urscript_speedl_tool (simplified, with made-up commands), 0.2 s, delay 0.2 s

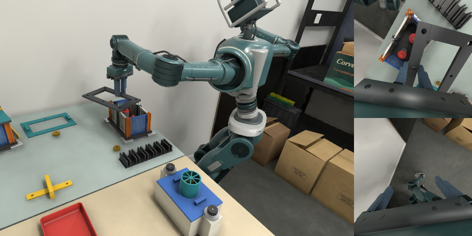R 455 396 1565, 0 100 0, 97 0 -23, 110. L -199 430 934, -1 100 0, -49 0 -87, 26. Base. Camera 613, 5 49 87, 99 -11 0

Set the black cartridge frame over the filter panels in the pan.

right: speedl(in_tool([0.000, 0.000, 0.000, 0.00, 0.00, 0.00]), a=5)
right: rq_move(0)
left: speedl(in_tool([0.052, -0.137, 0.032, 0.01, -0.01, 0.66]), a=5)
left: rq_move(252)
set_base([0.000, 0.000, 0.00])
